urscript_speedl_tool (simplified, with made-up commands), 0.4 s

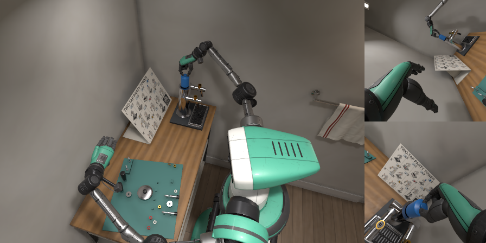R 34 950 1173, -1 100 0, -99 -1 14, 5, tips 15 32 124, 16 61 125, 6 45 62, -10 43 56, -22 42 51. L -310 922 592, -25 76 60, -39 49 -78, 96, tips 15 12 123, 21 -106 124, 4 -106 125, -13 -107 122, -28 -104 102. Base. Camera 2084, 1 76 65, 100 -2 0

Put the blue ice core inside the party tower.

right: speedl(in_tool([-0.002, 0.003, 0.020, 0.00, 0.00, 0.00]), a=5)
right: rq_move(255)
right: set_thumb([0.000, 0.000, 0.000])
right: set_index([0.000, 0.000, 0.000])
right: set_middle([0.000, 0.000, 0.000])
right: set_ring([0.000, 0.000, 0.000])
right: set_little([0.000, 0.000, 0.000])
left: speedl(in_tool([0.000, 0.000, 0.000, 0.00, 0.00, 0.00]), a=5)
left: rq_move(0)
left: set_thumb([0.000, 0.000, 0.000])
left: set_index([0.000, 0.000, 0.000])
left: set_middle([0.000, 0.000, 0.000])
left: set_ring([0.000, 0.000, 0.000])
left: set_little([0.000, 0.000, 0.000])
set_base([0.000, 0.000, 0.000])
